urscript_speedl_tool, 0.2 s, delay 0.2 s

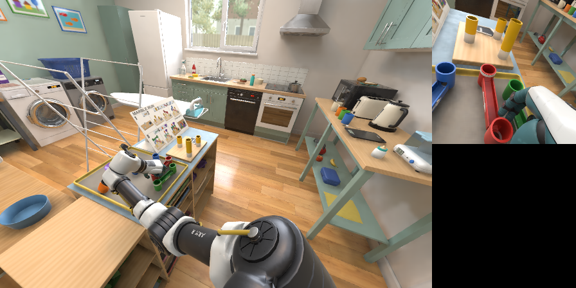R -286 563 535, -17 96 21, 78 0 63, 47, tips 15 15 124, 24 78 125, 6 77 125, -10 40 66, -22 39 59. Base. Head -57 31. Camera 1420, 3 55 83, 100 -6 0

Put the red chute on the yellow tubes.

speedl(in_tool([0.000, 0.000, 0.000, 0.00, 0.00, 0.00]), a=5)
rq_move(172)
set_thumb([0.000, 0.014, 0.000])
set_index([0.000, -0.021, 0.000])
set_middle([0.000, -0.021, 0.000])
set_ring([0.000, 0.000, 0.000])
set_little([0.000, 0.000, 0.000])
set_base([0.000, 0.000, 0.00])
set_head([0.00, 0.00])
